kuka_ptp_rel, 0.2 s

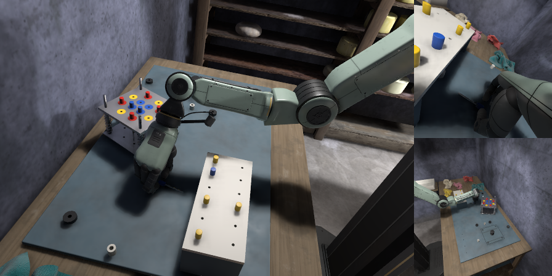R joints -7 33 63 34 -82 -67, 688 201 899, 0 0 -100, 27 96 0, 10, tips 22 36 128, 24 77 130, 8 52 90, -13 49 79. Torso joints 732. Base. Camera 547 664 1493, 5 -75 -66, -98 -17 12

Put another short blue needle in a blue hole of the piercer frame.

PTP_REL {A1 0.00, A2 0.15, A3 2.79, A4 -0.20, A5 -2.44, A6 1.66}
GRIP(10.1)
